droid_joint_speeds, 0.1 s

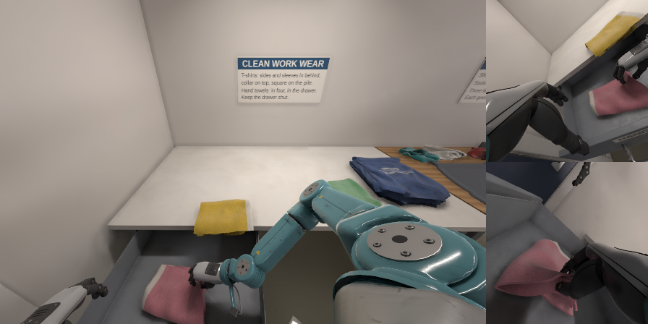R joints 59 52 -107 110 -34 -40 103, 439 -149 725, 32 18 -93, 81 46 37, 14, tips 15 32 125, 21 61 125, 4 61 125. L joints 81 43 -89 127 37 -66 61, 455 74 902, 7 -4 -100, -85 52 -9, 88, tips 15 5 125, 21 -98 125, 4 -98 126. Torso joints 275. Base. Head -45 30. Camera 145 -64 1355, 61 -61 -50, -71 -71 0

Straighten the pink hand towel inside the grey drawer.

[0.00, 0.00, 0.00, 0.00, 0.00, 0.00, 0.00, 0.86, -0.002, 0.017, -0.001, 0.000, 0.000, 0.000, 0.000, 0.000, 0.000, 0.00, 0.00, 0.00, 0.00, 0.00, 0.00, 0.00, 0.08, 0.000, 0.000, 0.000, 0.000, 0.000, 0.000, 0.000, 0.000, 0.000, 0.000, 0.000, 0.000, 0.00, 0.00, 0.00]
